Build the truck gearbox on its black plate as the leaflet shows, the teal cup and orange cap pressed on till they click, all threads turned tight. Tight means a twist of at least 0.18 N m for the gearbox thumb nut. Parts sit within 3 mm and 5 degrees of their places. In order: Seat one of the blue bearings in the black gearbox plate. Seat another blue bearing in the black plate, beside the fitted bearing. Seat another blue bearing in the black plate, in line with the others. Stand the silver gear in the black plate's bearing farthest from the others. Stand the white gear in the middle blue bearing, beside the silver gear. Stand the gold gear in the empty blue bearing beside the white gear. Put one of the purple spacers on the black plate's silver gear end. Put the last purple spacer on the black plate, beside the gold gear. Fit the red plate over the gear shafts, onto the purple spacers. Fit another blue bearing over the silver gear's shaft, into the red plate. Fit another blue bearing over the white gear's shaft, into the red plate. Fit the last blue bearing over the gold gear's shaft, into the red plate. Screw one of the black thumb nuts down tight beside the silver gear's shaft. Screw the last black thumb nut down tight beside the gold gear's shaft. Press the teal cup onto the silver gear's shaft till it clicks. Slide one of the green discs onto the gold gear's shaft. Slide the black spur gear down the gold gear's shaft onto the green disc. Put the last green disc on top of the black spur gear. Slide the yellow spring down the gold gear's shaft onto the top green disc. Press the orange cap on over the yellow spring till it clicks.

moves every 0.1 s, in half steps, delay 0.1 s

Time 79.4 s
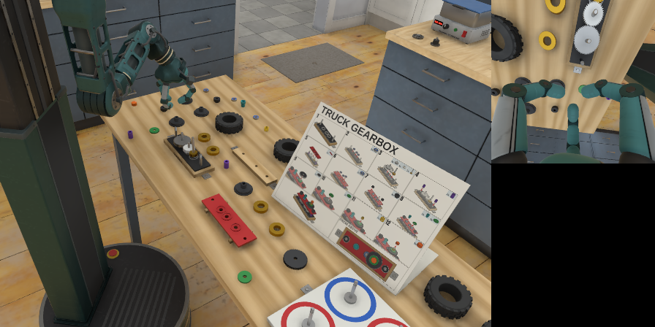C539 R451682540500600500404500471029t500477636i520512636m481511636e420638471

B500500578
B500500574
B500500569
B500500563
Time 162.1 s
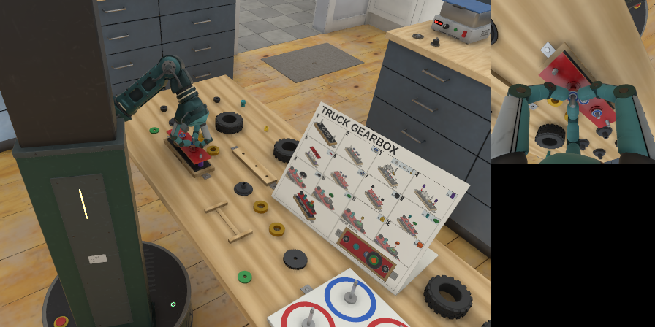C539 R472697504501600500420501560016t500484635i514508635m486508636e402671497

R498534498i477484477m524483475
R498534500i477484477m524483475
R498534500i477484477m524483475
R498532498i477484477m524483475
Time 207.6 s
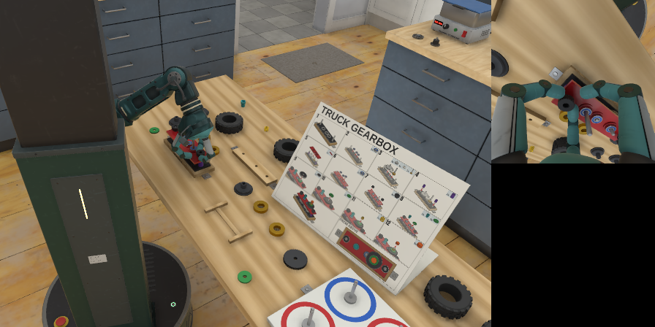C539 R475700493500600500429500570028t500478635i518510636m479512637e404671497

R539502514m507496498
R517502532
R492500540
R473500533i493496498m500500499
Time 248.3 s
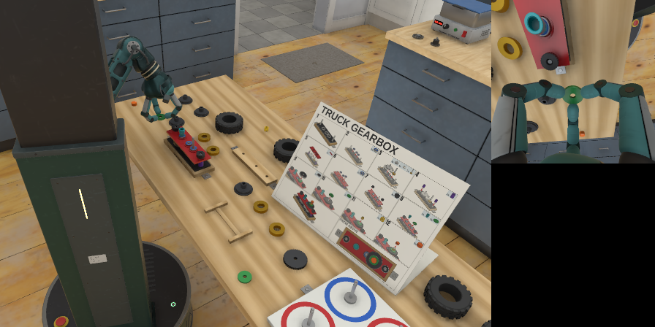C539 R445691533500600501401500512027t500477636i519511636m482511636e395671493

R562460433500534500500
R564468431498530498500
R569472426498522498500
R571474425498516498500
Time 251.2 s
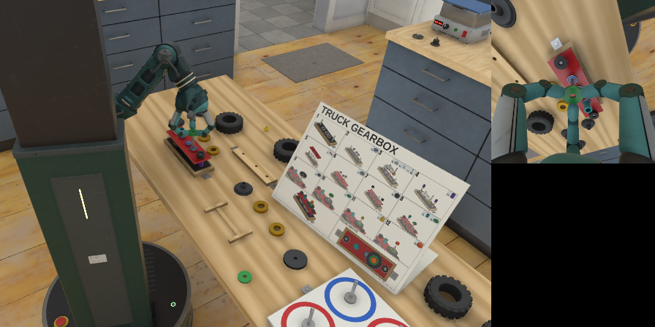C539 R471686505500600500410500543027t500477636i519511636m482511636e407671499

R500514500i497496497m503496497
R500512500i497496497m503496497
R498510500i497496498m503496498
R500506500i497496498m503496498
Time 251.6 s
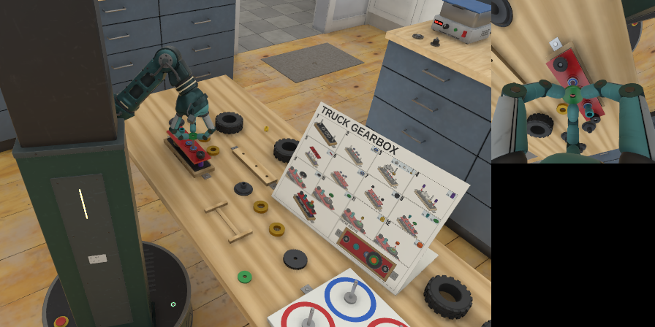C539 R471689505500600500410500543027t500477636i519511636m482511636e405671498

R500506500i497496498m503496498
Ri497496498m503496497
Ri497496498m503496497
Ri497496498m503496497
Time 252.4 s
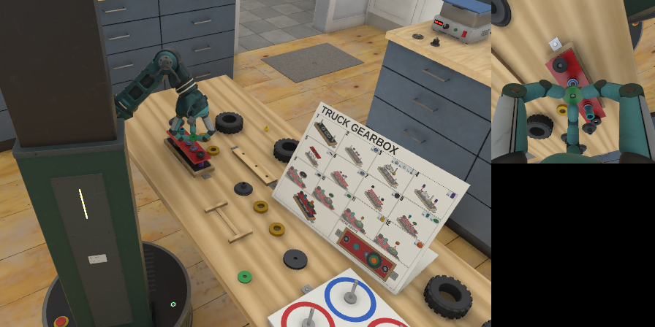C539 R471691505500600500410500543027t500478636i519511636m482511636e403671498

R500534500i497496498m503495498
R500538500i497496498m503495498
R500532500i497496498m503495497
R498522500i497496498m503495497
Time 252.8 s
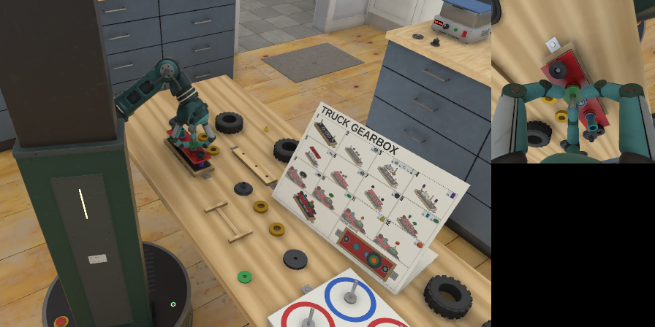C539 R471698505500600500410500543027t500478636i519511636m482511636e400671497

Ri497496498m503495497
R500502500i497496498m503495497
Ri497496498m503495498
Ri497496498m503495498
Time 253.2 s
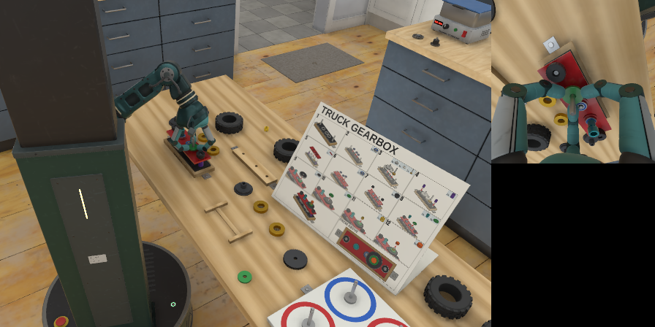C539 R471699505500600500410500543027t500478636i519511636m481511636e399671496

Ri497496498m503495498
Rt500502499i498497499m502497499
R500502500t500501500i499499500m501499500
Rt500499500i501500500m499500500
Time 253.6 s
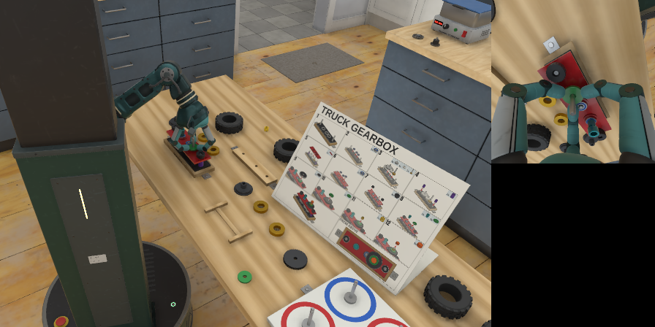C539 R471699505500600500410500543027t500478636i519511636m481511636e399671496

Rt500498500i501501500m499501500
Rt500497500i502501500m498501500
R500498500t500497500i503502500m497502500
R500494500t500494500i506503500m494504500
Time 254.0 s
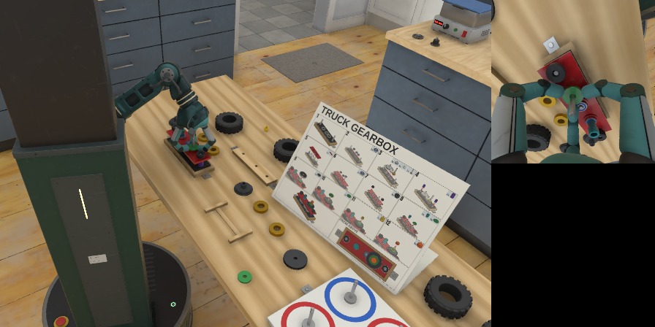C539 R471700505500600500410500543032t500475636i521512636m480512636e399671496

R500484500t500491504i510506506m490506505
R500472500t500490508i511506509m489506509
R500454500
R502440502
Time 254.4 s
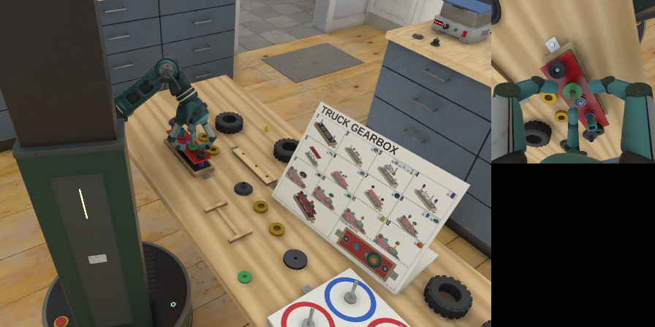C539 R471694505500600500410500543057t500464643i532519644m468518644e401671497

R503434504
R505434507500498500500
R513440516500490502500
R518448523500480502500t500499500
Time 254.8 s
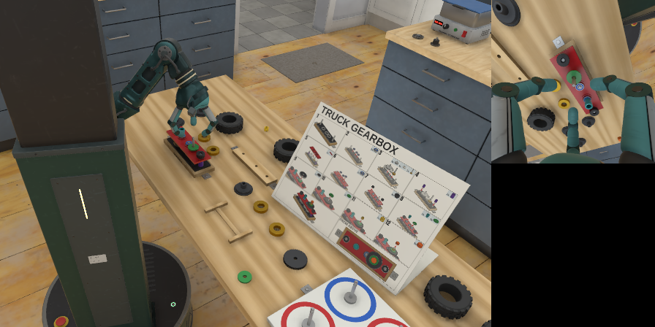C539 R473681506500600500408500540059t500463644i533519645m467519645e412670500

R516462522500472500500
R513474520500468500500
R521484531500478500500
R532492543500494500500
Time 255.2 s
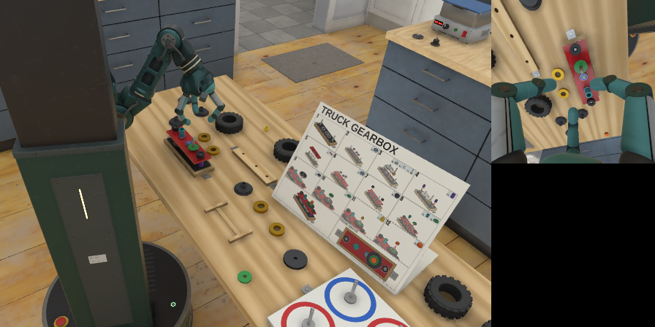C539 R476675511500600500402500522059t500462644i533519645m467519645e419668503

R534500549500516500500
R535508551502528500500
R542516558502530500500
R548524567500524500500
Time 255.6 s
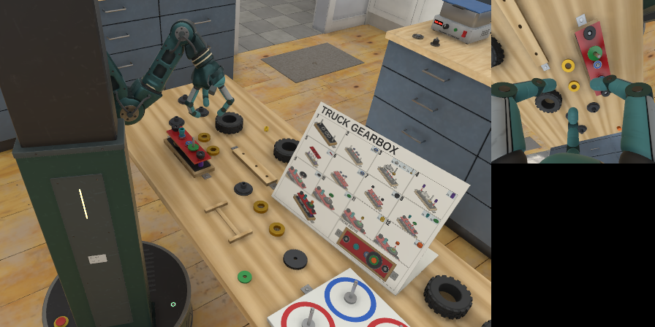C539 R483675521500600500406500534059t500462644i533519645m467519645e424666507

R550528571500514500500
R545528565500506498500
R534522547502502498500
R521514527
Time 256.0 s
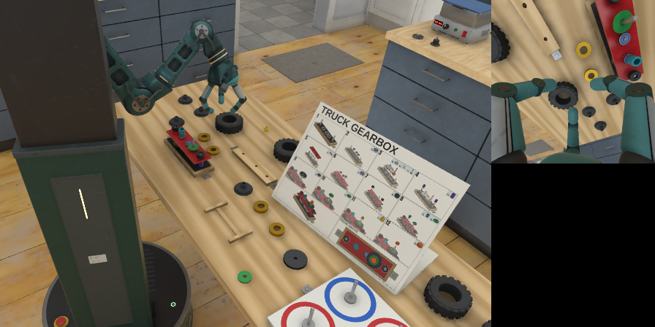C539 R492681534500600499409500542059t500462644i533519645m467519645e430663515

R508506513
hold
R500498500500502500500
hold
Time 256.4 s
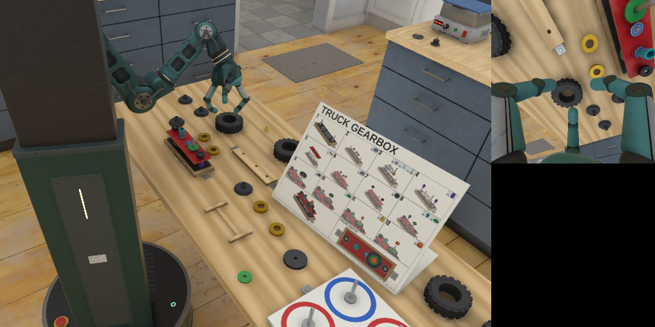C539 R494682537500600500410500543059t500462644i533519645m467519645e431662516

R500500498500500500500
B499500499
B497500490
B492500476
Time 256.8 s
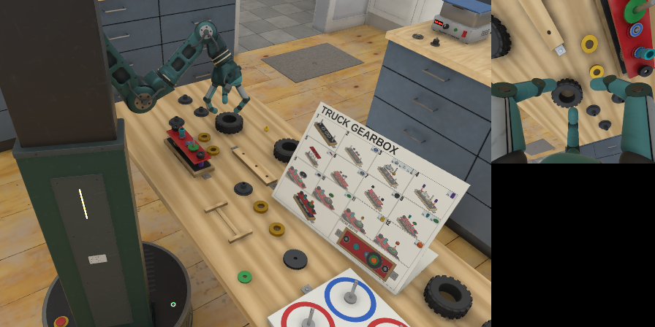C539 R494682536500600500410500543059t500462644i533519645m467519645e431662516

B487501458
B481501444
R503500493 B478501433
B476502428
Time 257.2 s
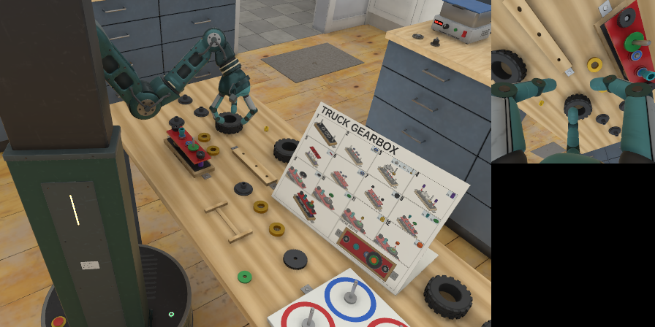C539 R503682515500600500417500556059t500462644i533519645m467519645e438662504

B476502426
B477502430
B479501438
B483501448
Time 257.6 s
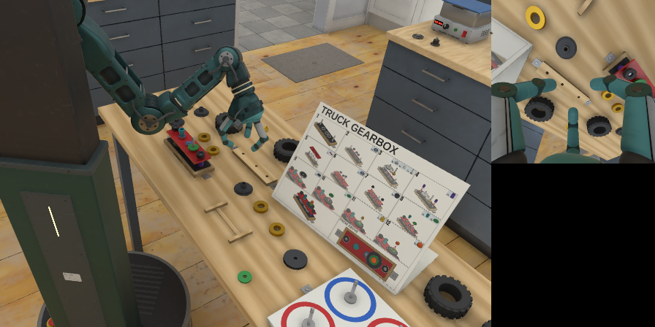C539 R510682483500600500430500572059t500462644i533519645m467519645e444662487

B487501462
B493500479
R499500506 B498500491
R500500507 B501500487
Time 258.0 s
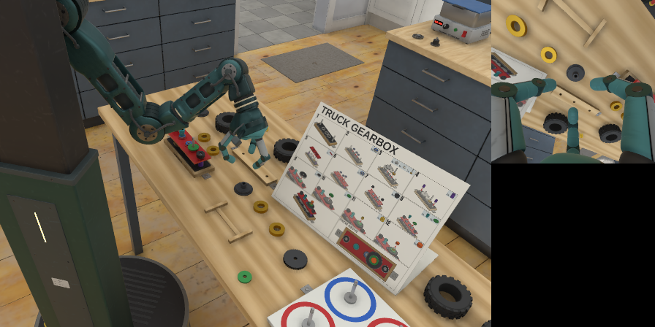C539 R511682472500600500436500577059t500462644i533519645m467519645e445662480

B501500472
R502500499 B500500455
B499500442
B499500432
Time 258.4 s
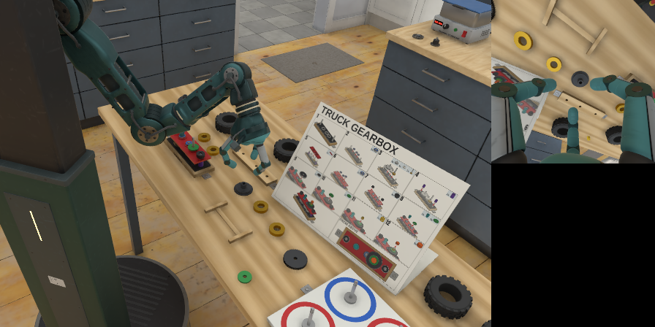C539 R512682463500600500443500582059t500462644i533519645m467519645e447662477

B500500426
R499498499 B500500424
B500500425
R500500500 B500500429
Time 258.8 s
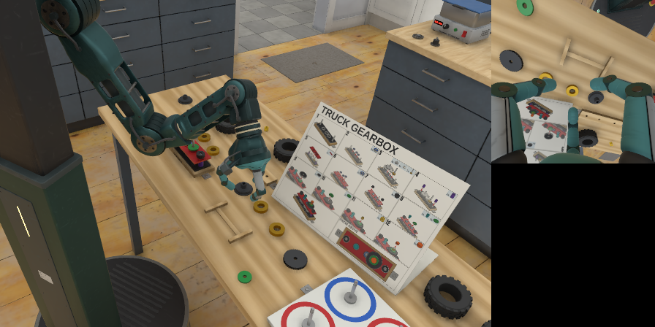C539 R510682436500600500464500593059t500462644i533519645m467519645e451662464

B500500436
B500500447
B500500461
R500500504 B500500476
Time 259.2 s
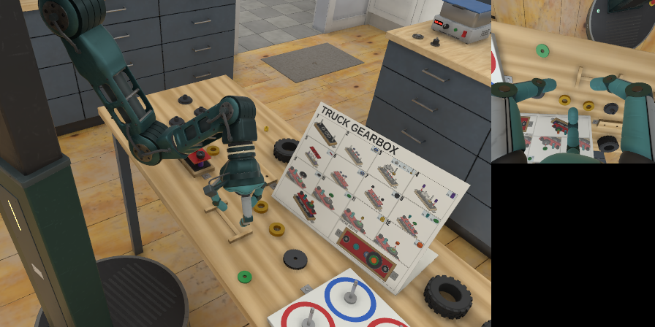C539 R506682419500600500479500598059t500462644i533519645m467519645e451662457

hold
hold
hold
hold
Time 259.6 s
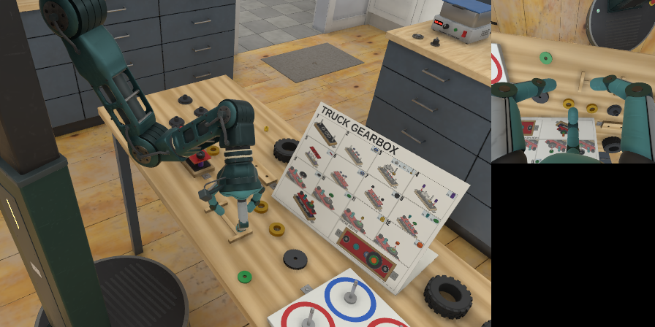C539 R505682418500600500480500598059t500462644i533519645m467519645e451662456

hold
R510504498500496500500
R522508498500490500500
R541514494500480500500
